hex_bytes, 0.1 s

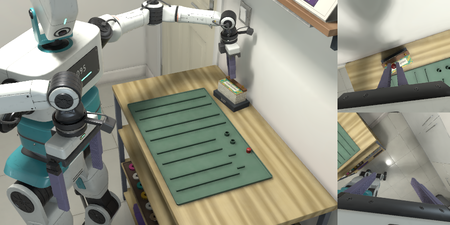R -197 744 693, 0 100 0, -41 0 -91, 128. L 276 1019 1586, 15 99 2, 19 -1 -98, 17. Base. Camera 1149, 0 61 79, 100 0 0

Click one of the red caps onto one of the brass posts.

8008008008008008000008097988097FC80B7E5FFF800800800
